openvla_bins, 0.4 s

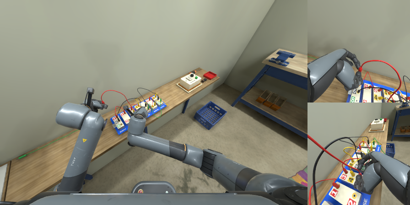R -120 70 678, -57 15 80, 70 -41 58, 5, tips 18 31 107, 25 62 109, 6 44 73, -13 40 65. L -265 12 546, 41 4 91, 89 21 -41, 0, tips 17 -35 108, 25 -56 110, 6 -45 63, -14 -43 57. Base. Head 0 48. Camera 623, 0 -67 -74

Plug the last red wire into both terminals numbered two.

129 128 128 128 128 128 4 128 132 128 128 124 128 128 128 128 128 128 129 128 128 128 128 128 128 0 128 128 128 128 128 128 128 128 128 128 128 128 128 128 128 128 128
